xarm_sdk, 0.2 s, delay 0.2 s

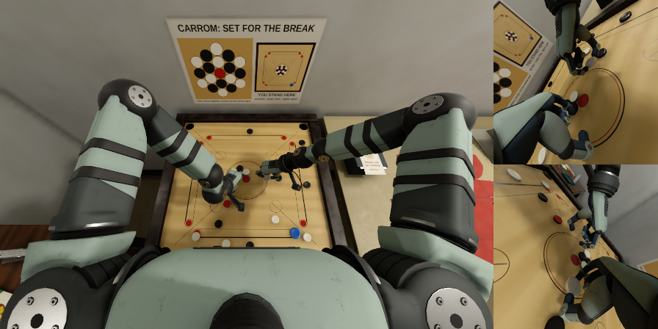R 407 -83 23, 0 0 -100, 20 98 0, 15, tips 13 20 91, 14 58 91, 6 37 54, -8 35 49. L 371 41 23, 1 0 -100, -92 40 -1, 21, tips 14 -16 90, 14 -62 92, 6 -37 62, -8 -34 55. Base. Head 0 62. Camera 119 -1 683, 47 0 -88, 0 -100 0
right.set_servo_cartesian([406.6, -83.4, 23.2, 180.0, 0.1, 168.2])
right.set_gripper_position(163)
right.move_thumb(13.3, 19.7, 90.5)
right.move_index(14.2, 58.3, 90.9)
right.move_middle(5.5, 37.3, 53.9)
right.move_ring(-8.3, 34.8, 48.9)
left.set_servo_cartesian([371.1, 41.4, 23.1, -179.7, 0.4, -113.8])
left.set_gripper_position(216)
left.move_thumb(13.9, -16.5, 90.2)
left.move_index(14.1, -62.4, 91.6)
left.move_middle(5.6, -36.7, 61.7)
left.move_ring(-8.4, -33.8, 55.4)
base.move(0.0, 0.0, 0.0)
head.move(-0.1, 62.0)

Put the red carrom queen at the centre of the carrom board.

right.set_servo_cartesian([455.1, -26.0, 21.8, 179.7, 0.3, 155.3])
right.set_gripper_position(4)
right.move_thumb(13.5, 23.1, 89.7)
right.move_index(14.2, 55.5, 90.1)
right.move_middle(5.5, 36.8, 54.6)
right.move_ring(-8.3, 34.9, 48.8)
left.set_servo_cartesian([327.5, 65.3, 22.0, -179.8, 0.5, -128.3])
left.set_gripper_position(218)
left.move_thumb(13.9, -17.0, 90.2)
left.move_index(14.1, -62.4, 91.7)
left.move_middle(5.5, -36.7, 62.8)
left.move_ring(-8.3, -33.9, 55.3)
base.move(-0.1, 0.1, 0.0)
